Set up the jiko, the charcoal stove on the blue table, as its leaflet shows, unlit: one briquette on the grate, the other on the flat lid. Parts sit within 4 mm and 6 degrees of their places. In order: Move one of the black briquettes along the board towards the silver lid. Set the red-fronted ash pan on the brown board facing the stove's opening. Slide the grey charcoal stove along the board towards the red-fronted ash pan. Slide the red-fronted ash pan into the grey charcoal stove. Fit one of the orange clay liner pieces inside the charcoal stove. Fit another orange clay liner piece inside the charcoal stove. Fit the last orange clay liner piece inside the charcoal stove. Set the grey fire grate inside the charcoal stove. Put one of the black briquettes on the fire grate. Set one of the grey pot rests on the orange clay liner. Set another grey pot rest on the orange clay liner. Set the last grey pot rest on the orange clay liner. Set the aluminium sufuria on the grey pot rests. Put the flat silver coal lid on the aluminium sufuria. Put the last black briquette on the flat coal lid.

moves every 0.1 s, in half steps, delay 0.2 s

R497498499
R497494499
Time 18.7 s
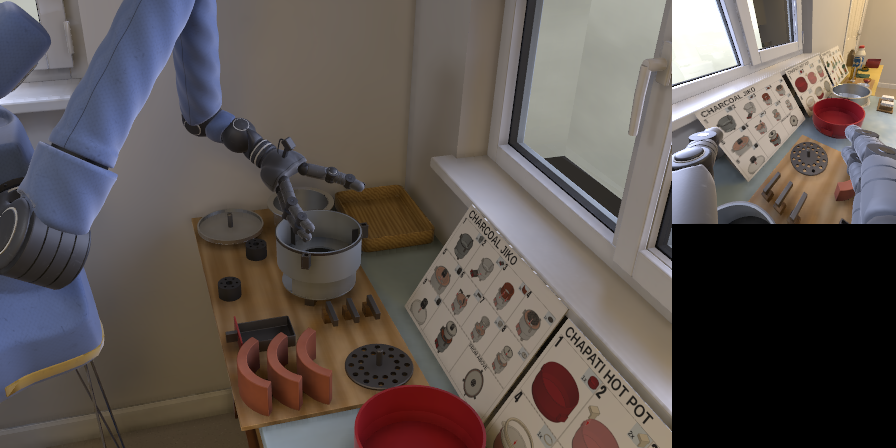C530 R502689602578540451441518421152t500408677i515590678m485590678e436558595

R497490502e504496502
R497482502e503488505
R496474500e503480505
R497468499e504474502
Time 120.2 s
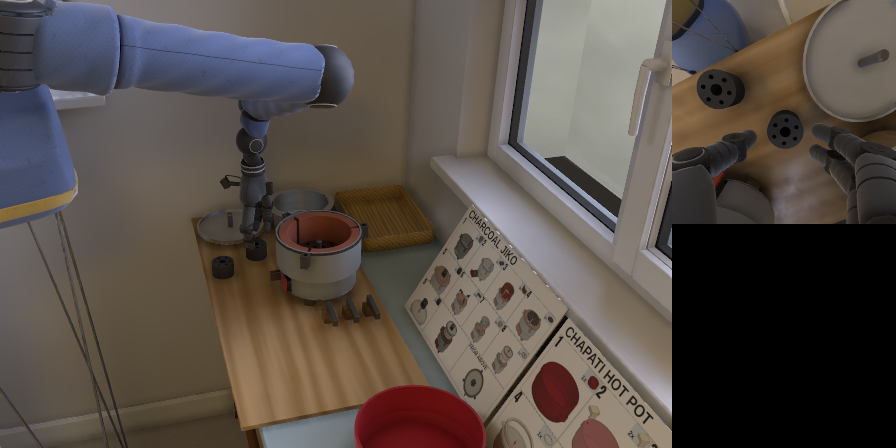C530 R452750675500600500521500598069t500453676i515545678m485545678e496612590

R497528499e492516503
R497514499
hold
hold
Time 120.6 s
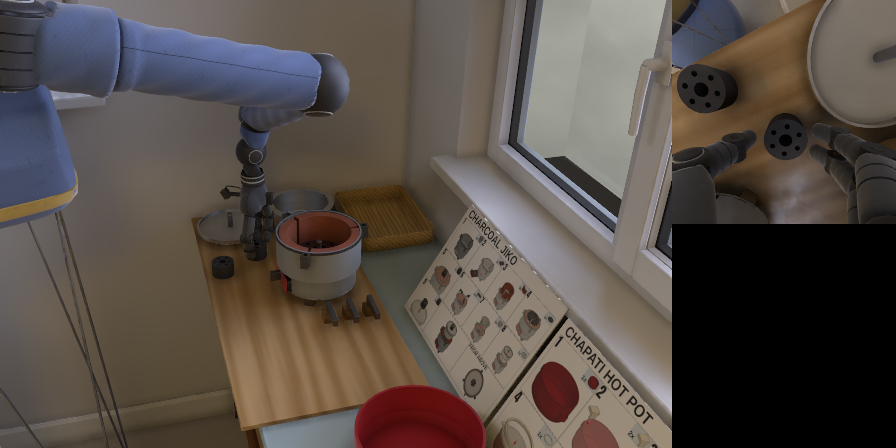C530 R452757675500600500521500598070t500453676i515545678m485545678e494617591

hold
Rt500505500i500495500m500495500
hold
Rt500505500i500495500m500495500
Rt500505500i500495500m500495500
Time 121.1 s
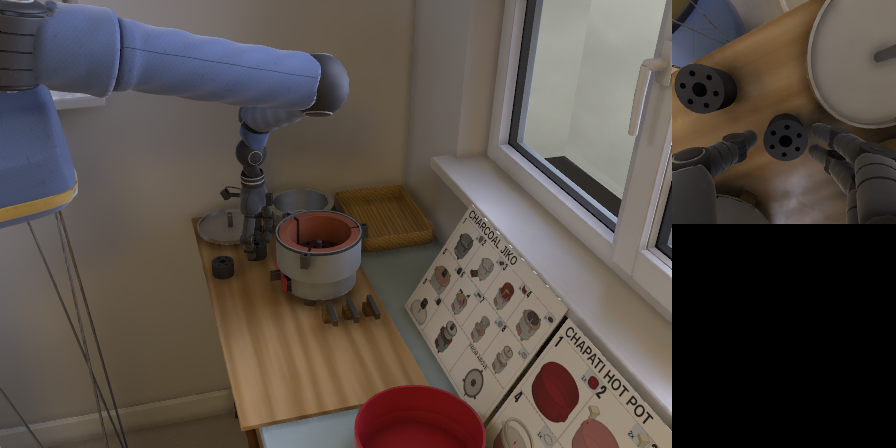C530 R452757675501600500521500598066t500455676i515543678m485543678e494617591

Rt500505500i500495500m500494500
Rt500505500i500495500m500494500
Rt500505500i500495500m500494500
Rt500505500i500495500m500494500
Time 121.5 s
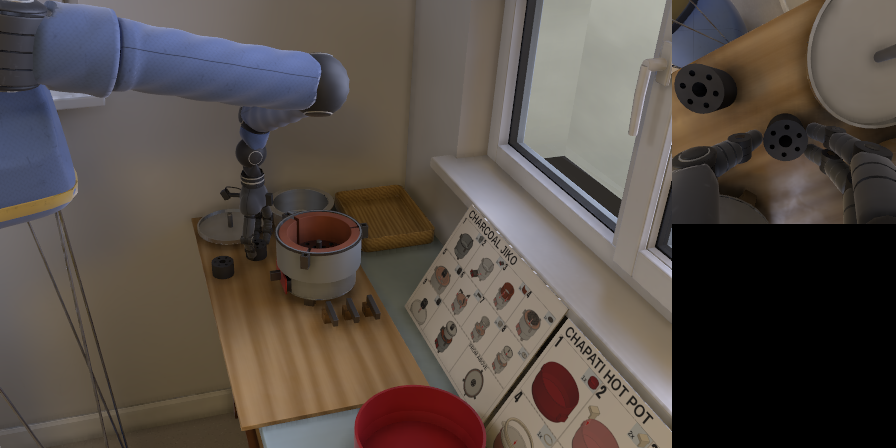C530 R452757675501600500521500598054t500461677i515538678m485537678e494617591

Rt500505500i500495500m500494500
Rt500501500i500499500m500499500
Rt500510497i500492498m500492497
Rt500520494i500485496m500485495
Rt500527491i500479494m500480494
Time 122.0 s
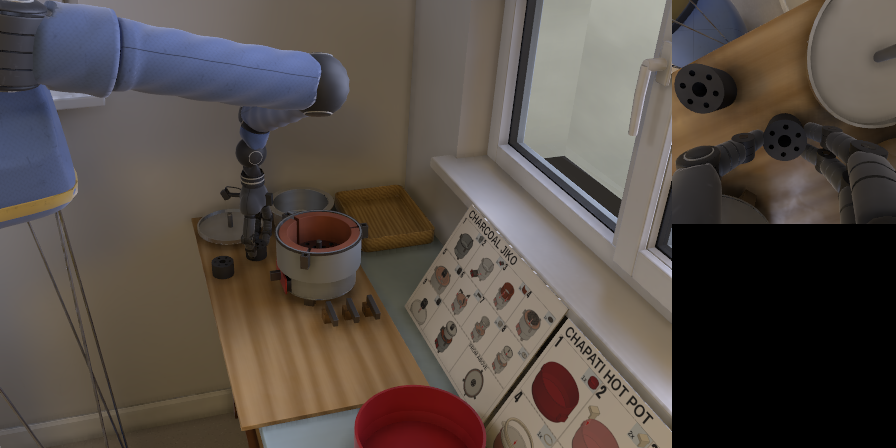C530 R452757675501600500521500598046t500464677i515534679m485532679e494617591

Rt500526491
R498486501t500526491i500478494m500480494
R498464501
R498434501
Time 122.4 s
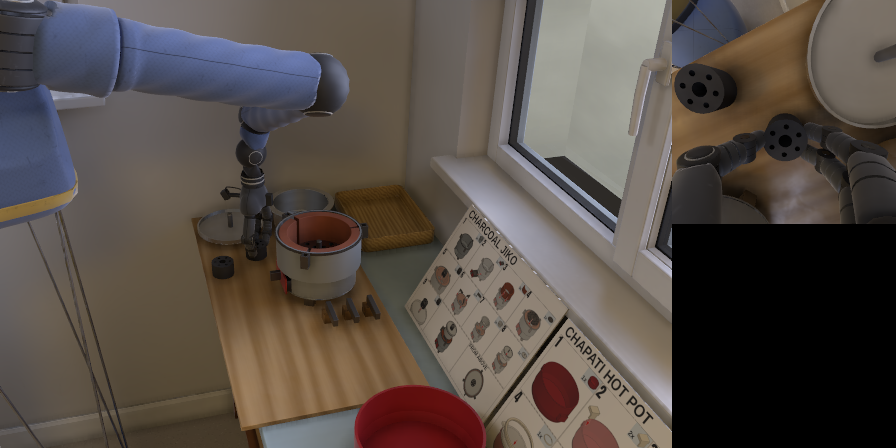C530 R452757675501600500521500598043t500467676i515534678m485531678e494617591

R497408499e522444491
R501388494e526430489
R506376494e526422486
R514374489e528420477
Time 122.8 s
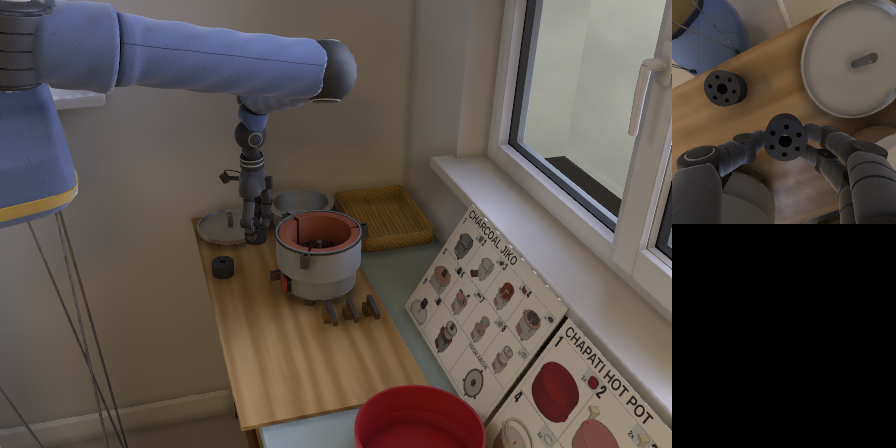C530 R452742675501600501521499598043t500467676i515533678m485531678e497610590

R523376481e529424470
R540390466e532430454
R560416448e540440428
R579452434498502501500e540460416
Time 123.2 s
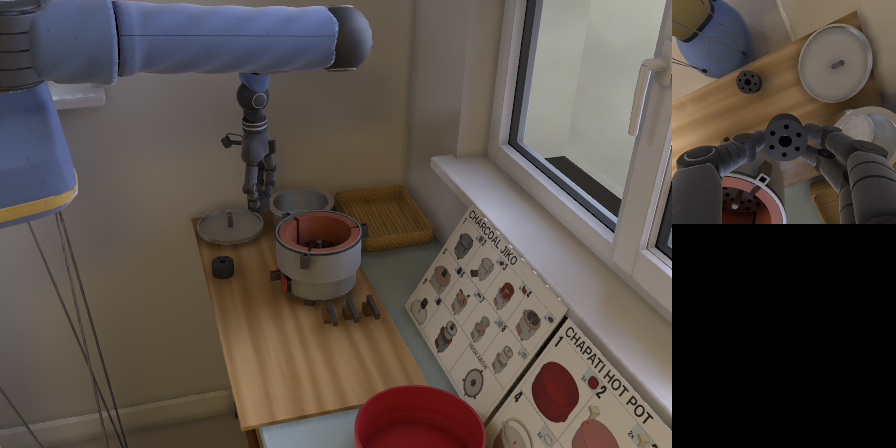C530 R456716672501600501521499598043t500467676i515533678m485531678e504593584

R590488425e538484406
R595510422e534496403
R592522421498500501500e527508408
R585528428498500501500e522508418
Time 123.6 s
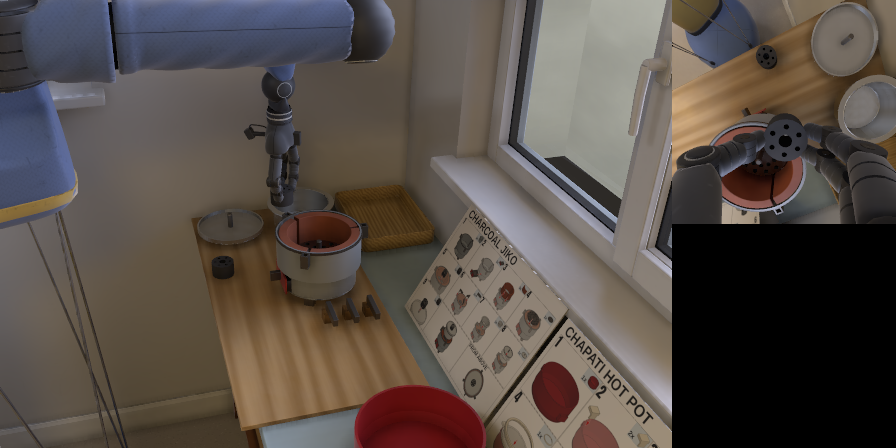C530 R476709655500600501522499598043t500467676i515533678m485530678e514583562

R575536439
R551546454
R528540477
R507532493
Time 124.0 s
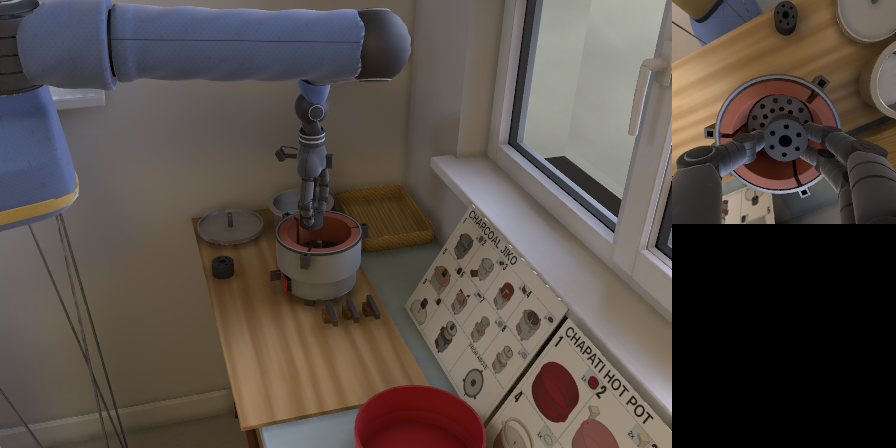C530 R491716643500600500522500598043t500467676i515533678m485530678e517585550

R497514499
hold
hold
hold
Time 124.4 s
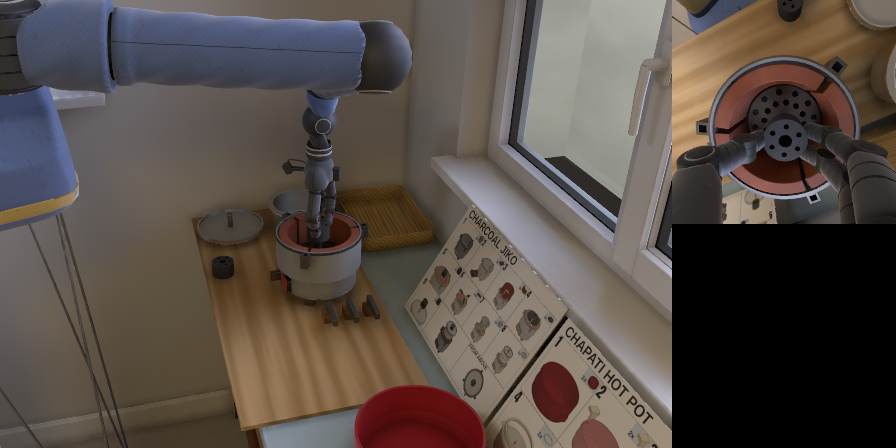C530 R494722641500600500522500598043t500467676i515533678m485530678e517589547

hold
hold
hold
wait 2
R497496502
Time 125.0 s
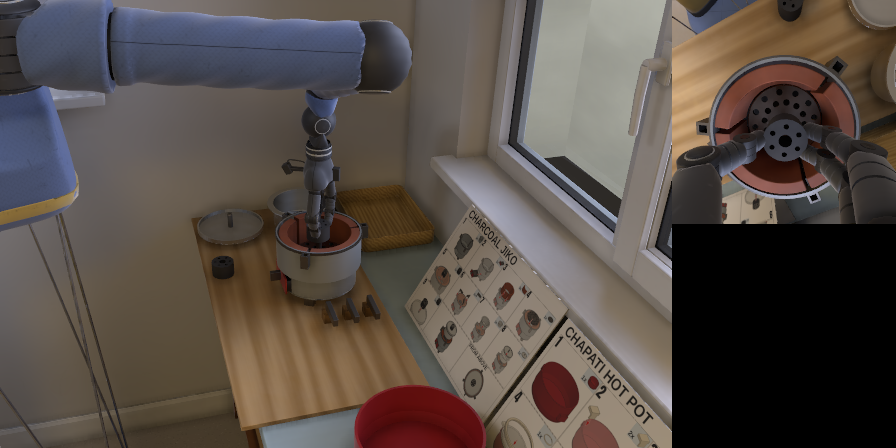C530 R494722641500600500522500598043t500467676i515533678m485530678e517589546

hold
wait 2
R497502499500504500500
R500506500501506502500
R500508500
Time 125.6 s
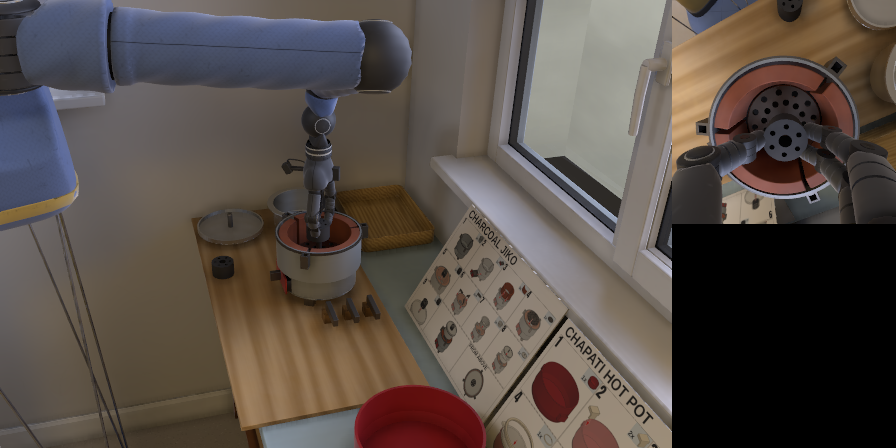C530 R494722641500600500522500598043t500467676i515533678m485530678e517589547

R500508500502502499500
R497510499
R496512500
R497518502
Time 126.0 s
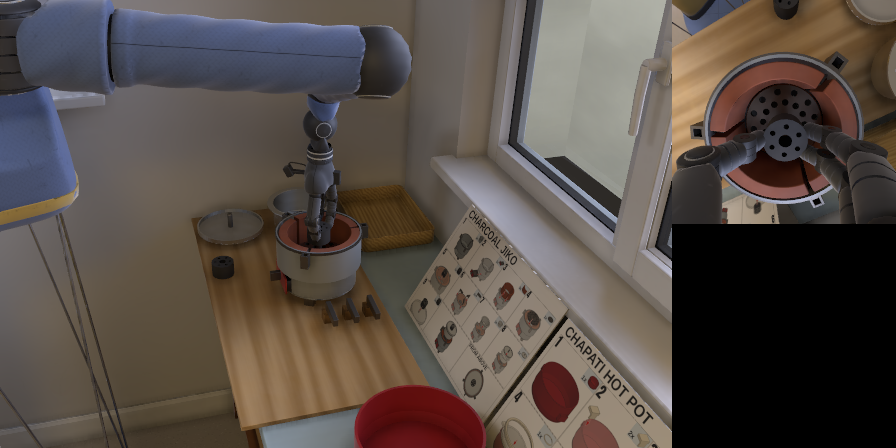C530 R494724641500600501525499597043t500467676i515533678m485530678e517591546

R498524501
R497528499e495518508
R497526499e495516508
R498520501e497512507
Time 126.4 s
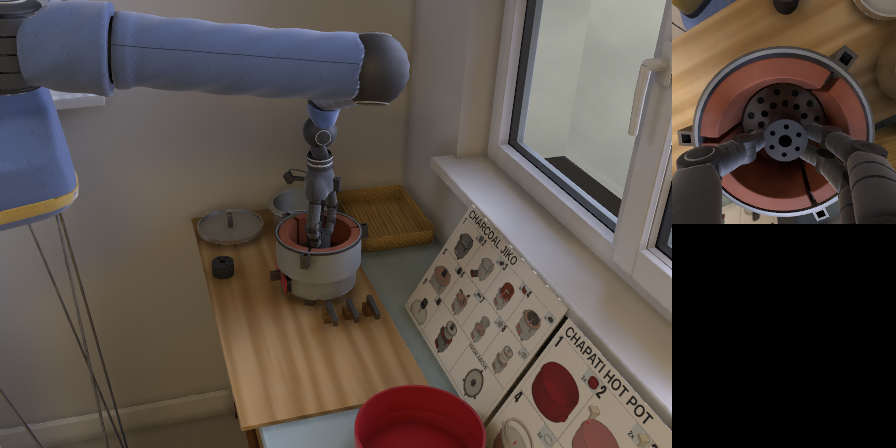C530 R494729641499600501525499597042t500467676i515533678m485530678e517594546

R496516500e498514504
R496508500e498512501
R497504499
R497502499
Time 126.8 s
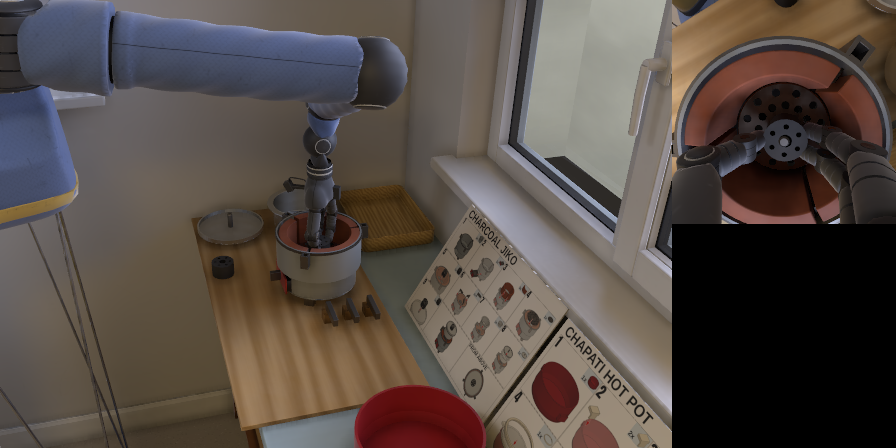C530 R494734641500600501525499597043t500467676i515533678m485530678e516596548

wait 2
Rt500520494i500483495m500485496
R497496502t500507498i500494499m500495499
Rt500499500i500501500m500501500
Rt500498500i500502500m500502500
R496494500t500497500i500503500m500503500
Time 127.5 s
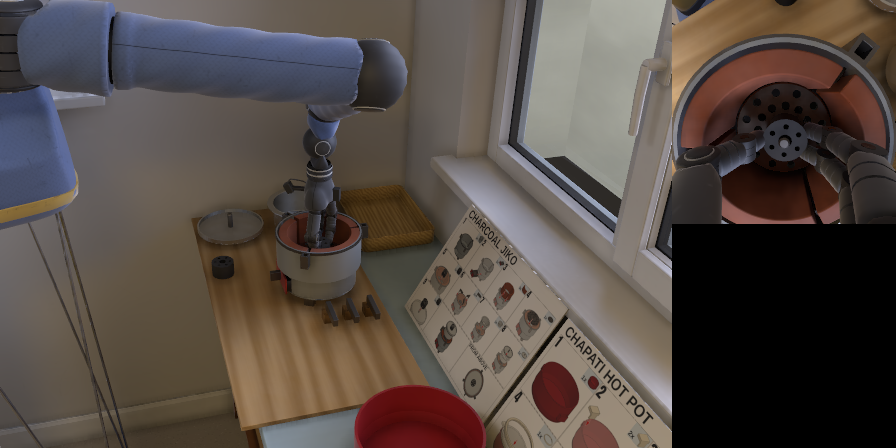C530 R494734641500600501525499597044t500466676i515534678m485531678e516597547

R496488500t500497500i500504500m500504500
R497470499t500493500i500506500m500509500
R497450499502500499500
R497420499507502493500t500496500
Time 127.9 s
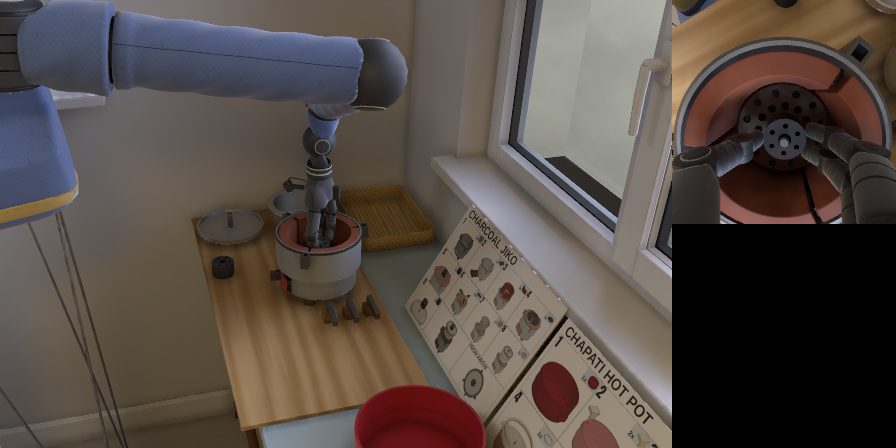C530 R494732641500600501525499597054t500461676i515539678m485536678e516595547

R497400492515506486500m500502500e514434454
R502406461524524478500e517432411
R506428430532544475500e513466374
R512470403536562478500e508508351
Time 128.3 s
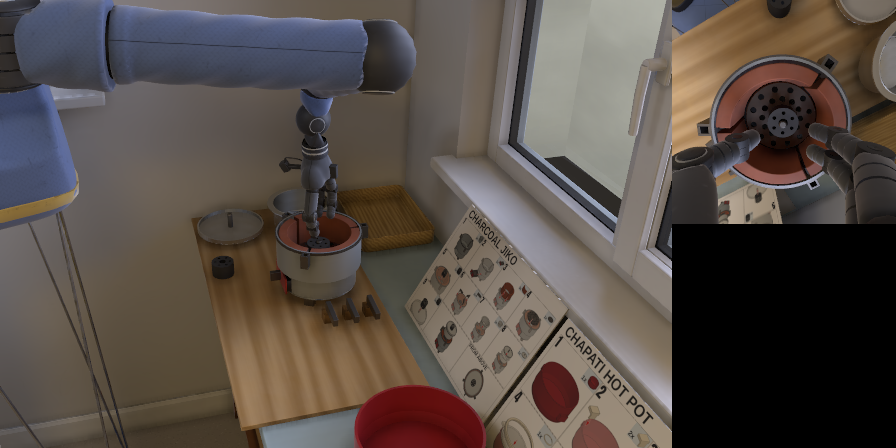C530 R494716640507599509528489595062t500457676i515541678m485541678e518587541

R516510391535572485500e497538353
R518536385528576496500e487554366
R517548388520576509500e484550380
R516564405507564522500e482544412
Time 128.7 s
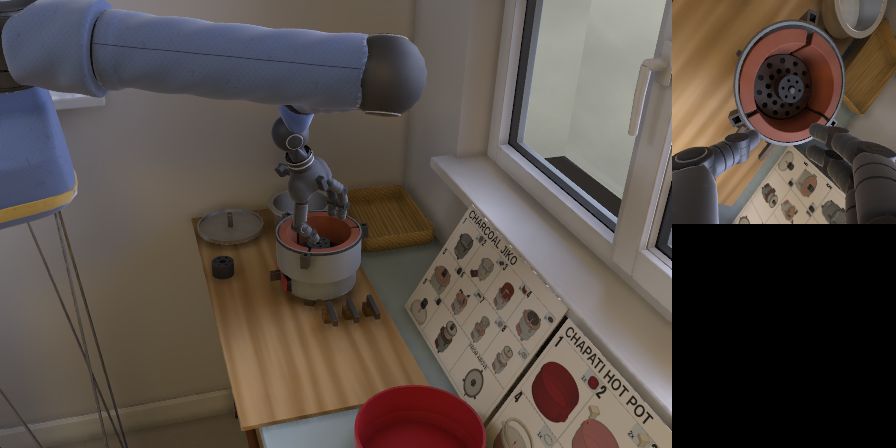C530 R498712619528593525564463567062t500457676i515542678m485541678e520585513

R514580428497548533500e486536443
R509590454488532538500e492538479
R507590474485518540500e495540508
R504574491486508535500e499532522
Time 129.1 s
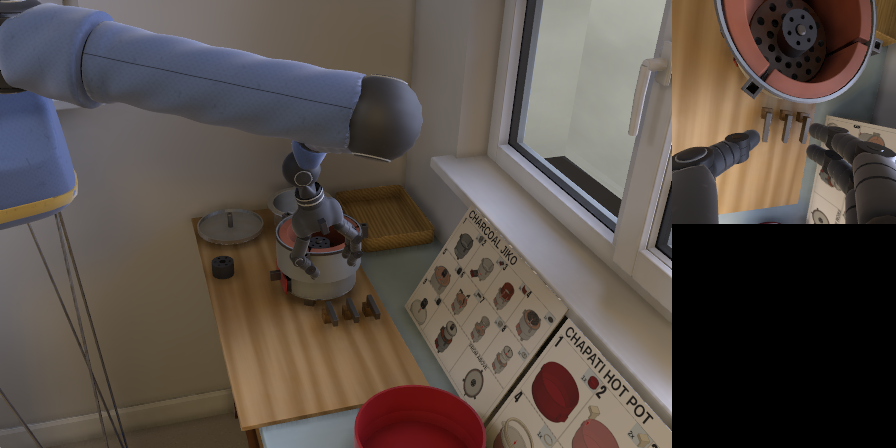C530 R502729600517597515593479531062t500457676i515542678m485541678e517596495

R502550499490502525500e500524523
R496524500495500515500e500514514
hold
R497496499
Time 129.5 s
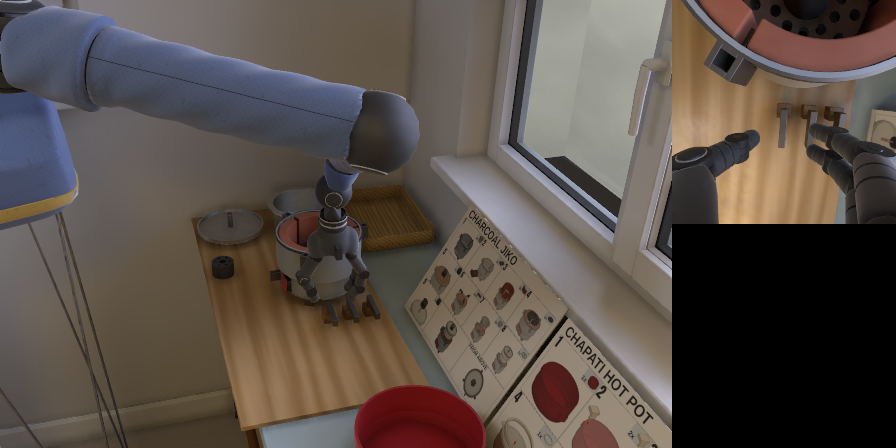C530 R502742599499600507596499528062t500457676i515542678m485541678e517601499

hold
hold
hold
hold
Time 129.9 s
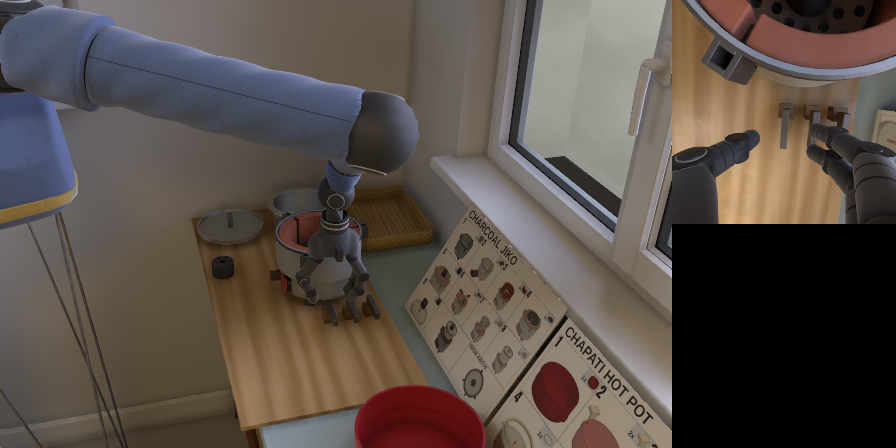C530 R502742598498600507596500528062t500457676i515542678m485541678e517601500

R497500502t500507500i500492500m500493500
R496502500t500512500i500488500m500488500
R497504502t500512500i500488500m500488500
R497504502t500512500i500488500m500488500
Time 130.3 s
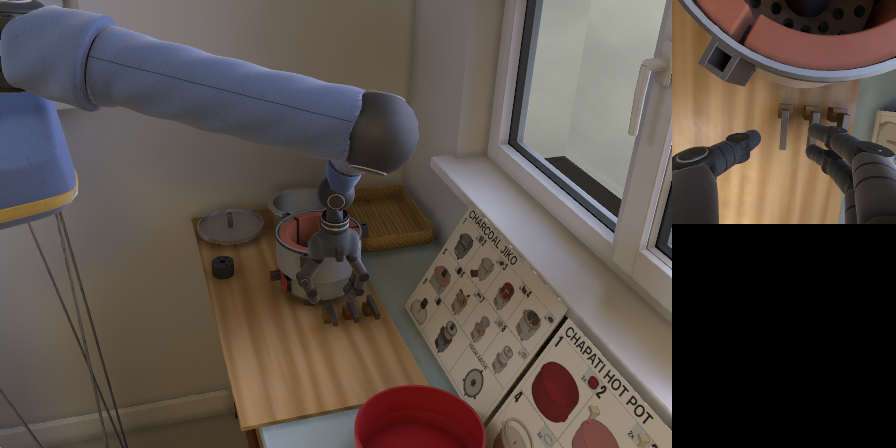C530 R502742599498600507596500528050t500463676i515536678m485536678e517602500

R497504502t500502500i500497500m500498500
R497504502t500510497i500491498m500492498
R497504502t500502500i500499500m500499500
R497504502t500510497i500492498m500492498
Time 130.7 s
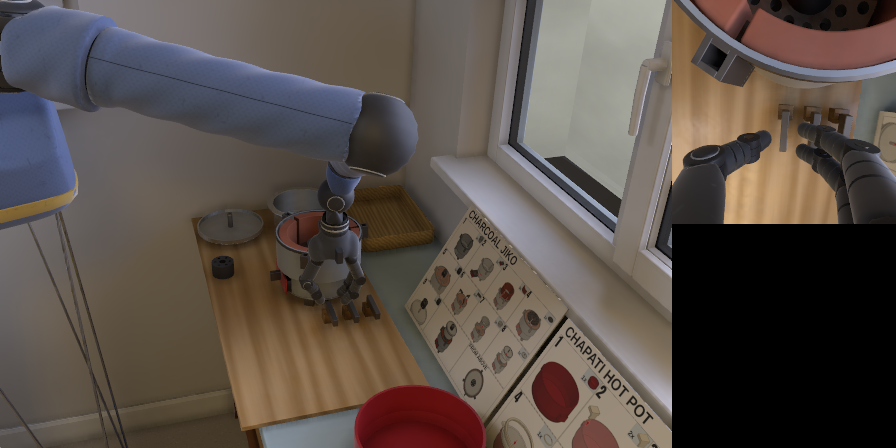C530 R502744599498600507596500528033t500472676i515527678m485527678e517603500

R499504503t500499502i500499501m500499501
R499506503t500504499i500495499m500496499
R498518504t500512496i500490497m500490497
R497532502t500498501i500501501m500501501
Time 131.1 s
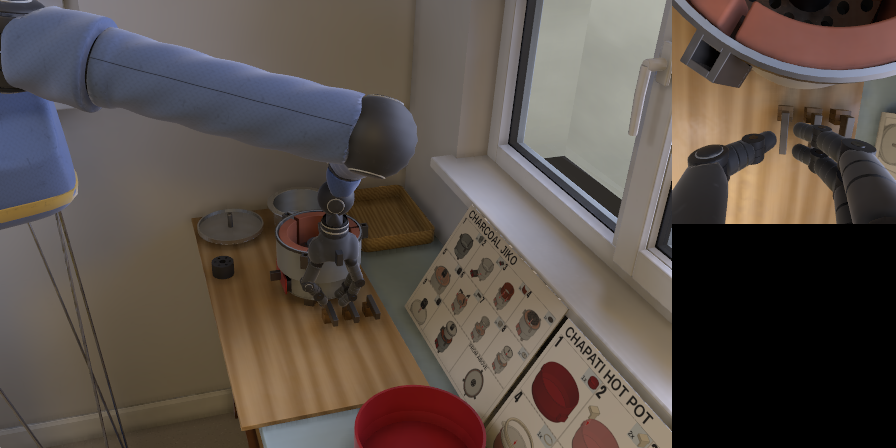C530 R502746599498600507596500528021t500478676i515521677m485522677e516604501

R497534502
R497528502i500507502
R497514502
hold
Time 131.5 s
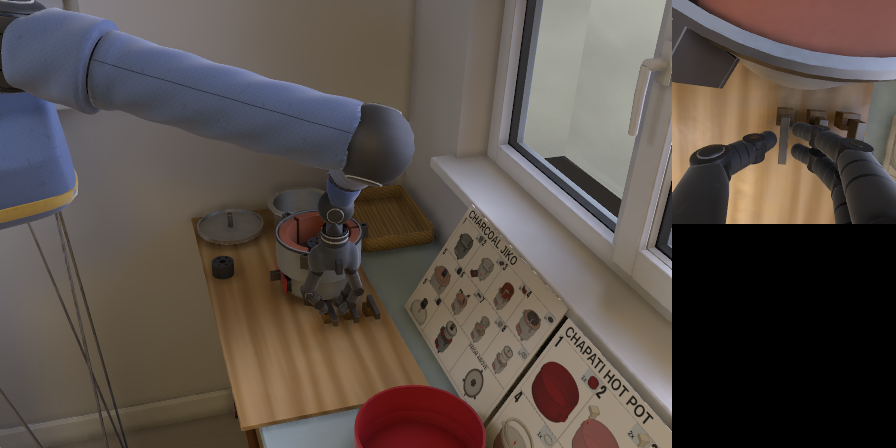C530 R502752600497600506596501528021t500478676i515520678m485521678e516607503

hold
hold
Rt500504500i500496500m500496500
Rt500505500i500495500m500495500
Rt500505500m500495500
